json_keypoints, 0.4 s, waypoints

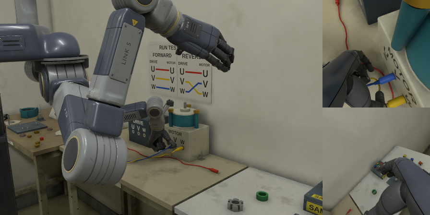R 377 -383 1252, 51 65 -56, 73 -67 -12, 96, tips 15 -12 123, 21 106 124, 4 106 125, -13 107 122, -28 104 102. L 559 146 807, 49 -25 -83, 23 -89 40, 27, tips 16 -19 107, 16 -77 107, 6 -44 76, -10 -40 66, -21 -39 59. Base. Camera -52 -1016 1299, 43 87 -22, 89 -45 -3
{"right": {"points": [316.3, -461.3, 1319.1, 335.1, -344.0, 1258.8, 419.8, -422.0, 1245.0], "thumb": [14.9, -12.0, 123.1], "index": [21.1, 105.6, 124.2], "middle": [3.9, 106.3, 125.3], "ring": [-12.5, 106.7, 121.6], "little": [-28.1, 104.3, 102.2]}, "left": {"points": [500.6, 176.4, 907.3, 564.6, 125.2, 816.6, 554.0, 166.9, 797.7], "thumb": [16.3, -18.6, 107.4], "index": [16.2, -77.5, 107.2], "middle": [5.8, -43.7, 76.2], "ring": [-9.7, -40.4, 65.8], "little": [-21.1, -39.0, 59.3]}, "base": [0.0, 0.0, 0.000]}

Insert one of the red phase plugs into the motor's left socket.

{"right": {"points": [316.0, -461.4, 1319.3, 334.9, -344.1, 1258.8, 419.6, -422.1, 1245.2]}, "left": {"points": [496.8, 176.8, 948.8, 548.5, 133.5, 846.9, 545.5, 178.2, 836.8], "thumb": [16.1, -18.8, 106.4], "index": [16.6, -75.6, 107.2], "middle": [6.1, -43.8, 74.0], "ring": [-9.8, -40.1, 65.4], "little": [-20.8, -39.1, 59.3]}, "base": [0.1, -0.1, 0.000]}
